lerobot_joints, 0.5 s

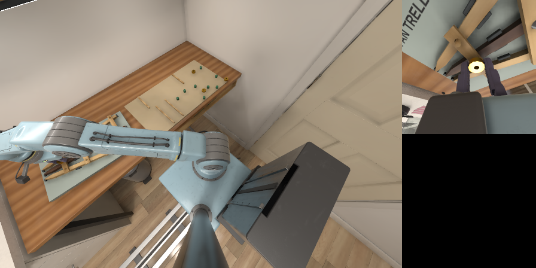R joints -44 68 -1 43 -22 82 54, 573 487 935, 0 0 -100, -56 -83 0, 25. Torso joints 579. Base. Camera -17 140 1545, 30 -32 -90, -72 -69 0
{"j1.pos": -44.0, "j2.pos": 68.1, "j3.pos": -1.3, "j4.pos": 42.8, "j5.pos": -22.3, "j6.pos": 81.8, "j7.pos": 53.6, "grip.pos": 35, "t1.pos": 579.3, "forward.pos": 0.0, "left.pos": 0.0, "turn_left.pos": 0.0}

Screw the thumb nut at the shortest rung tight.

{"j1.pos": -47.0, "j2.pos": 67.6, "j3.pos": -13.3, "j4.pos": 44.9, "j5.pos": -9.8, "j6.pos": 81.0, "j7.pos": 109.4, "grip.pos": 0, "t1.pos": 579.4, "forward.pos": 0.0, "left.pos": 0.1, "turn_left.pos": 0.0}
